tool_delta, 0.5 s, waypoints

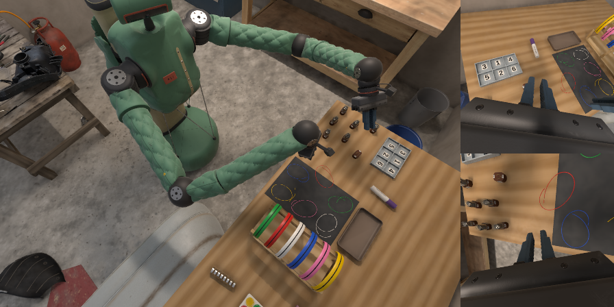R 322 877 420, 40 91 11, -41 29 -86, 14. L 521 782 479, 21 69 -69, -96 3 -27, 13. Base. Camera 1779, -2 91 42, 100 2 0

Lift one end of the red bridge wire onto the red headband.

R533515564470512520500 L500500500 B500500500
